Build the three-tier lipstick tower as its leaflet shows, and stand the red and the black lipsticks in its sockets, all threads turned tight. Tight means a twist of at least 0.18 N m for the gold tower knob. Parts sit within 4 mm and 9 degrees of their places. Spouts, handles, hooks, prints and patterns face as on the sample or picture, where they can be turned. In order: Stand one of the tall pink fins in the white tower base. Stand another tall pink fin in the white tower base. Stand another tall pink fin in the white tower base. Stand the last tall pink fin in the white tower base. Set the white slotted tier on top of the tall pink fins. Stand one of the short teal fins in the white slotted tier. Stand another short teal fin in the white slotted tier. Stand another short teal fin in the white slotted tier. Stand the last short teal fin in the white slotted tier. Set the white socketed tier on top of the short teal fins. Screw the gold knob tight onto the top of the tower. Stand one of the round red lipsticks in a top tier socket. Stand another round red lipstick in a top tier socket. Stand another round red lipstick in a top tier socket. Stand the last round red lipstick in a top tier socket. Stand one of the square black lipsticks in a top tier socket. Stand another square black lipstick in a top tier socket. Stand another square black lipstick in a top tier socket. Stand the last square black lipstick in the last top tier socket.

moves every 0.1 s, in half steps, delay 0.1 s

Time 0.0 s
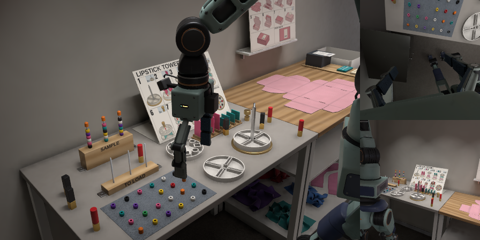C526 R502610418500600501541500591138e574489418

hold
R500502516
R501506543
R503510574500504500500
R506514594500508500500
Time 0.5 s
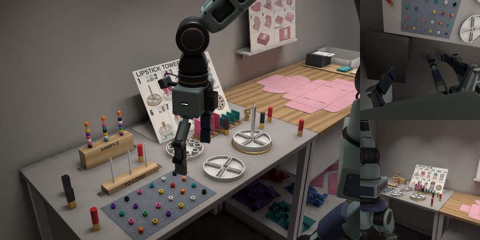C526 R502612427500600501542500591138e574489421

R507516604500510500500
R505516604500510500500
R503516605500512500500
R503516607500512500460
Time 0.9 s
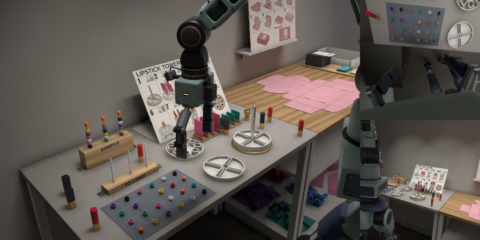C526 R504615449500600500549500587138e570490428

R506516608500510500460
R505516604500510500460
R505518604502510499460
R503518607502512499460
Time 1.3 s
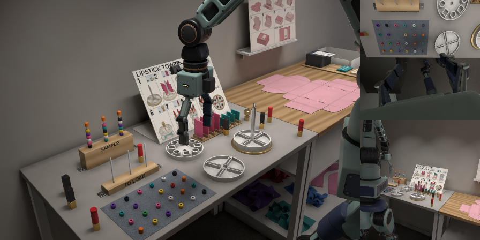C526 R506619473500600500555500583104e565494437

R505518604501512502460
R505518604501510502460
R505518604502510501460
R503520605502510499460
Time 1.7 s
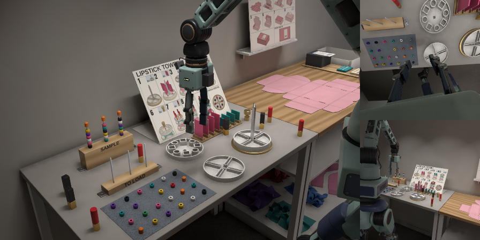C526 R508623495500600500562500579046e559499448

R503520605502510499500e470538549
R505520604500512500500e472540551
R504520602501512502500
R505522604502510501500
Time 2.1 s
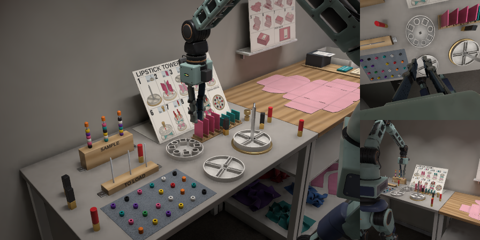C526 R509627518500600499568500573020e553508460

R504526602502510501500
R505528604501510502500
R504530602500510500500
R504534602502510499500
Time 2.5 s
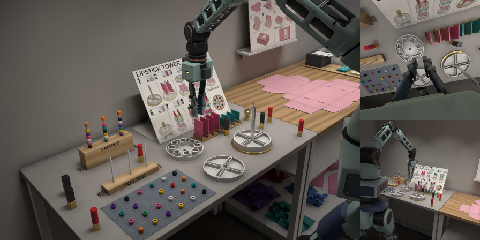C526 R511633541500600499574500568020e550521475

R503538580502508501500
R504540553
R500530525
hold
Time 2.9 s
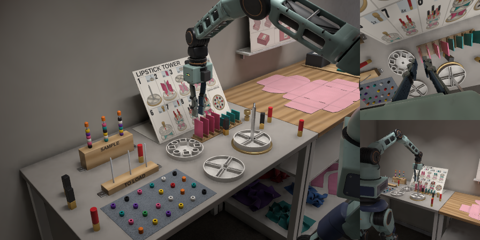C526 R512641553500600499576500565020e550532485

R498502501
hold
hold
R502510499
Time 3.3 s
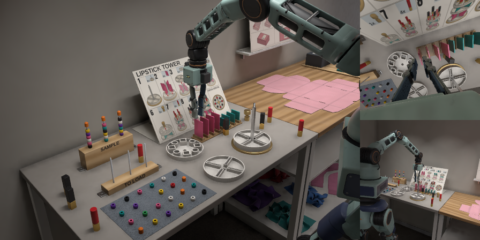C526 R511642553500600500576500565020e550532484

R503526497
R503540497
R504544499
R502530499
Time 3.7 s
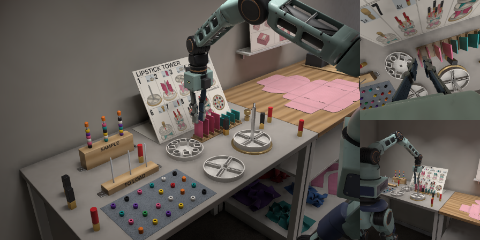C526 R512649553500600500576500565020e549535486

R500512500
hold
R500500500500500500480
hold
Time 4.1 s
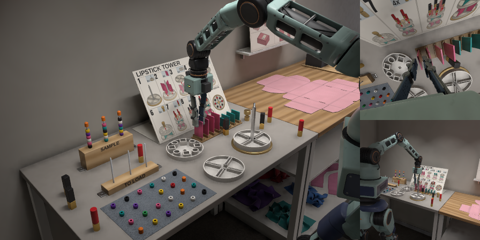C526 R512651553500600500576500565018e549536486

hold
hold
hold
R500486500
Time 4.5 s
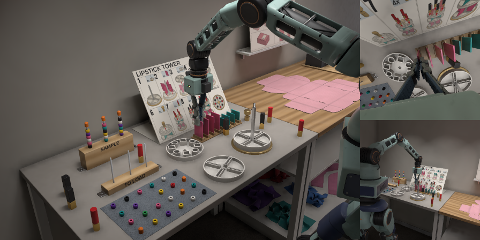C526 R512651553500600500576500566003e549536486

R500464500
R500436500
R500414500
R502410501499508498500
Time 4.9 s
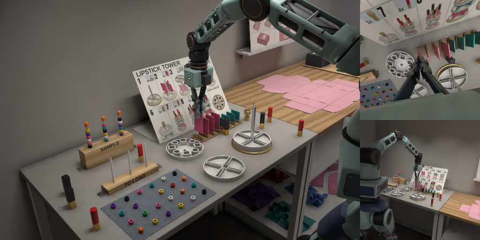C526 R512638553500600500576500565003e551529484

R507416502498518499500e509468481
R516430506498528499500
R525442510498534499500
R537456513498538499500
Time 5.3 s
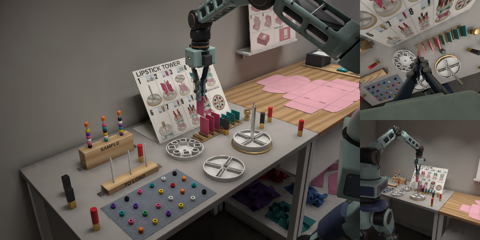C526 R515622554500600499587500549003e553523481

R548468516498538499500
R556482516498538499500
R560494517498538499500
R562504515498538499500
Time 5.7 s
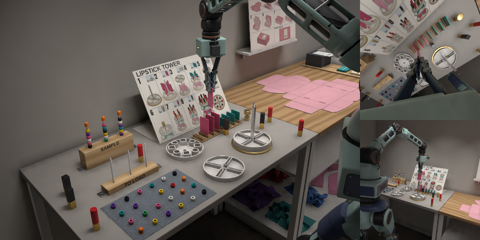C526 R527618557500600498597500523003e557519481

R559510513498538499500
R558514507498536499500
R560518507498538499500
R557520504498538501500
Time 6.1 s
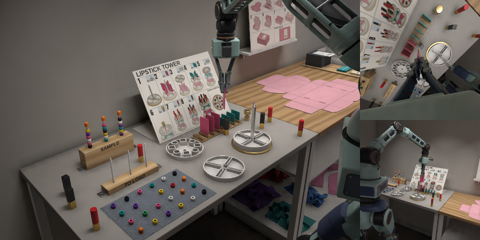C526 R540620559500600496600500494003e560517483

R556522502498536501500
R558524499498536499500
R559526495498538499500
R553526490498538501500
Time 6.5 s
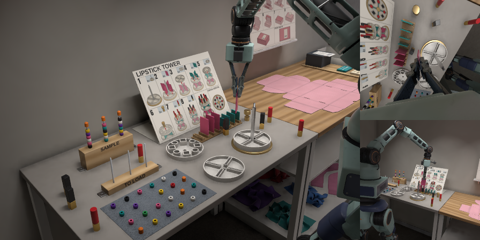C526 R553626559498600494594500466003e563516484

R553526488498538501500
R551528482498536501500e504498501
R550530478498538501500e502496499
R546530471498538501500e503494497
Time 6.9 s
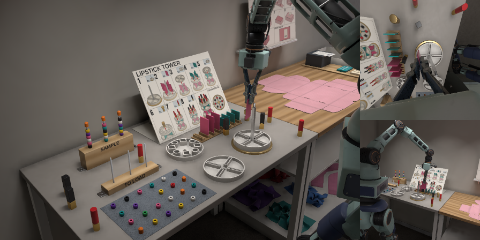C526 R564632555495600494581500441003e564515484

R541532468498536501500
R530540473498526501500
R516544483
R506536490
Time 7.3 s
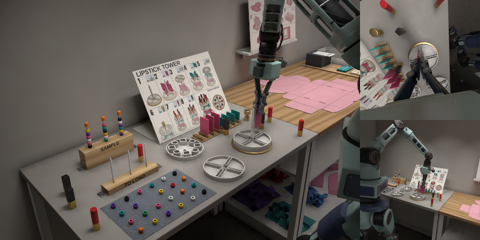C526 R571640549493600494568500427003e565515485

R501516496
hold
hold
R500500500
R501504498500502500500
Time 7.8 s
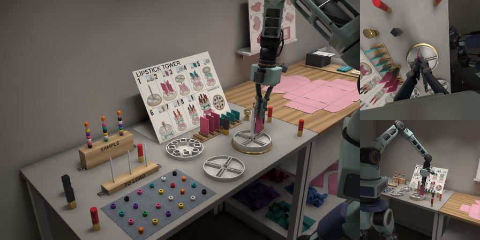C526 R571642549494600494568500427003e565516486

R501508496
R501508498
R502508499
R500510500
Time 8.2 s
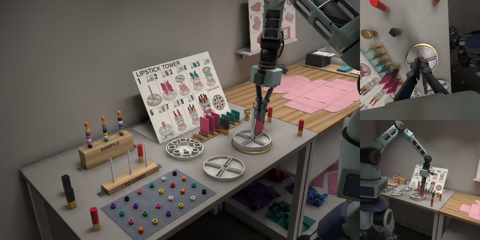C526 R571644548494600494568500426003e565516486

R500508500
R502506501
R503504503
R500504500503500497500
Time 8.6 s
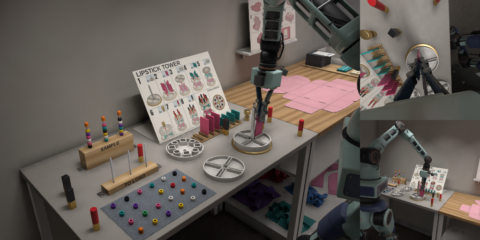C526 R572646549494600494568500426003e565517487

R497506497507500494500
R495508495508500492500
R495508495506500492500
R497508497
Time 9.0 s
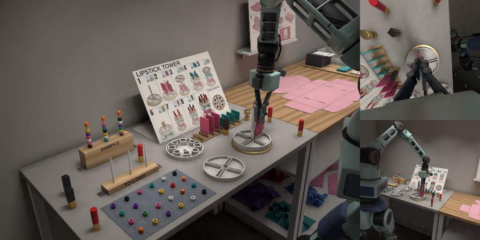C526 R570647548499600499568500426003e561517484

R497506497501500498500
R498508499
R498512499
R500514500
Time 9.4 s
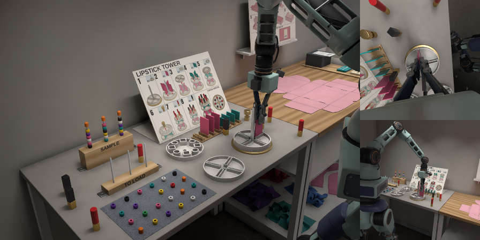C526 R570648547500600500568500426003e560518483

R501502502
R500502500
hold
hold
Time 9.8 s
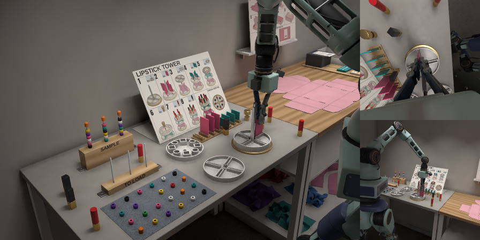C526 R570647547500600500568500426003e560518483

hold
hold
R500502500500500500514
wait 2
R498500499
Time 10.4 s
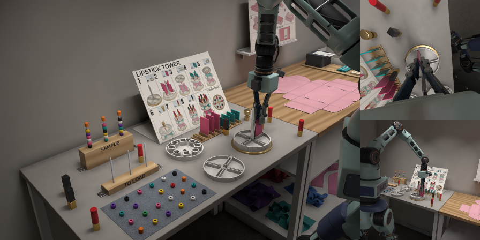C526 R570648547500600500568500426019e560518483

R498496499
R500478500
R500456500500498500500
R489450507500490500500
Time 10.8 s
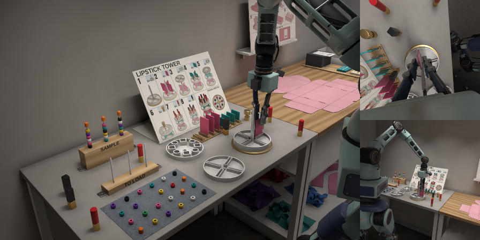C526 R570645547500600500568500426020e561515481

R479454514500480500500
R470466520500472500500
R465478524500466500500
R461486523500462500500
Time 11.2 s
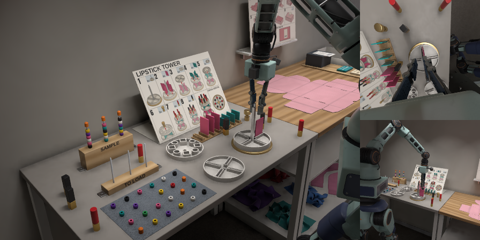C526 R565636551500600500579500439020e562513480

R461488523500462500500
R461490523500464500500
R461494523500464500500
R458496520501462502500
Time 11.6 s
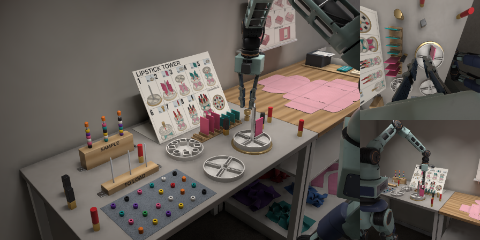C526 R557633556501600500593499463020e561516482

R455494516501462502500
R456496514500464500500
R456498512500464500500
R453500510501464502500
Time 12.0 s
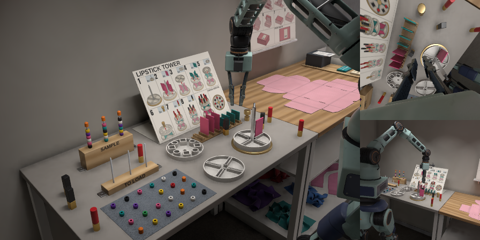C526 R547632559501600499600499491020e560519484

R453500508502464501500
R453502502501462502500
R452504500501462502500
R452506500500462500500
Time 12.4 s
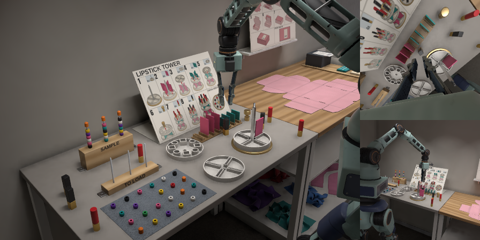C526 R537633561500600500598500519020e559522486

R453506496500464500500
R453508494500464500500
R455510493501464502500
R455516493501462502500
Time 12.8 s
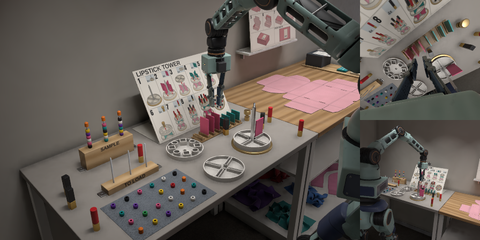C526 R526634560500600499589500545020e556526487

R457520495501464502500
R470530496500474500500e481528499
R481536497500486500500e484526500
R489526497501494502500
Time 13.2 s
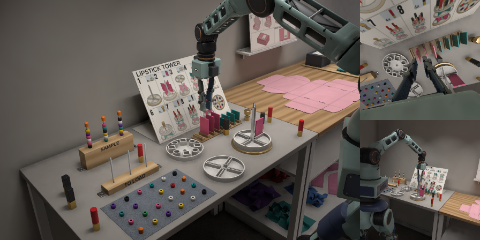C526 R519640559500600499577500564020e553532488

hold
hold
hold
R501518498
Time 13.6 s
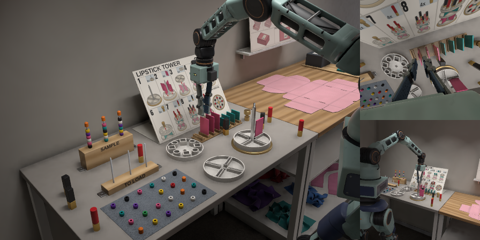C526 R518642559500600500576501565020e553532488

R503534497
R501542498
R500538500
R500524500
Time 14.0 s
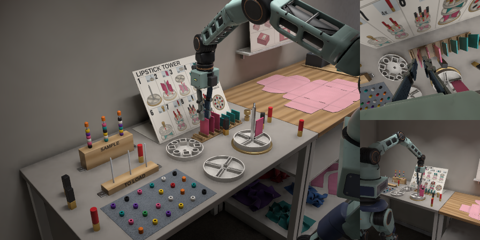C526 R518649558500600499576501565020e552536490

hold
hold
R500498500502500499480
hold
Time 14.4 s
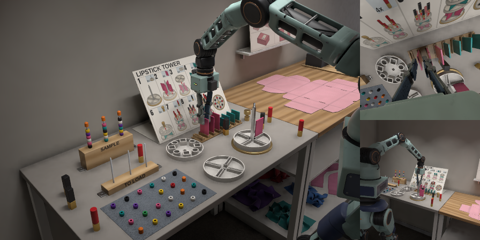C526 R518651558500600500576500565020e552536489

hold
hold
hold
hold
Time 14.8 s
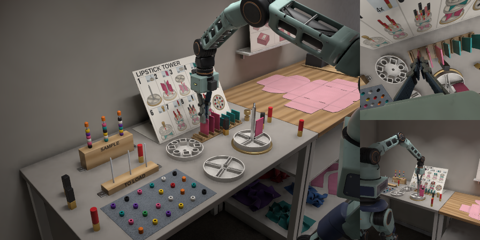C526 R518651558500600500576500566003e552536489

R500496500
R502482499
R505462495
R523450477
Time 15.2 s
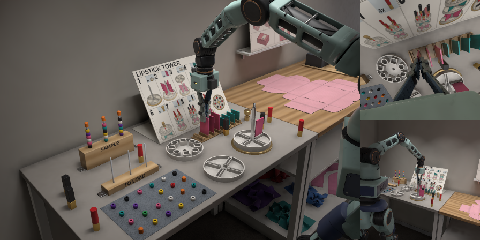C526 R518647558500600501576500565003e552533488

R542448456500500500500
R560458439501498502500
R571468432502498501500
R579478431502498501500
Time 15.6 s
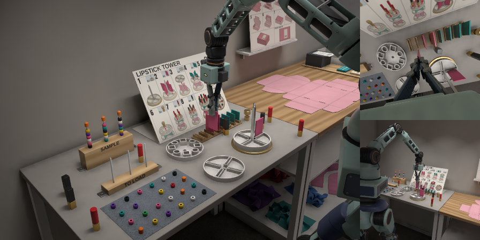C526 R530638546498600503575500566003e559515479

R582482435
R587486438501498502500
R588488443
R595492452502498501500
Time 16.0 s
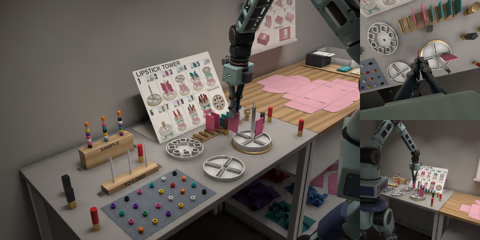C526 R548634532496600504574500567003e570500471

R597500468
R595512498502498501500
R579526525
R548540526500500500500
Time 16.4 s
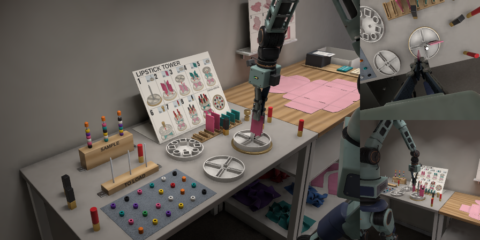C526 R568636531494600506573500568003e581496473

R518544514
R502528506
hold
hold
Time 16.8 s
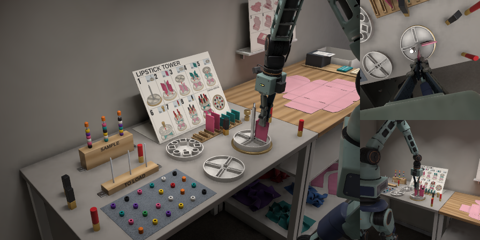C526 R571642532495600506574500568003e581500478

hold
R500500500
R500504500
R500508500
R498512501
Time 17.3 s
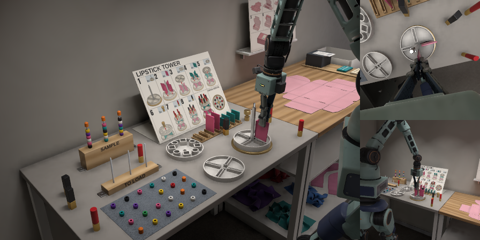C526 R571643532495600506574500568003e581500479

R500510500
R500508500
R501506498
R503504497
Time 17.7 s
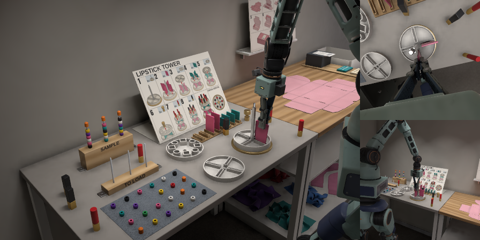C526 R571645532495600506574500568003e580501480

R502504499498500499500e488508501
R499508502493500496500
R495510503492500492500
R495508503494500491500
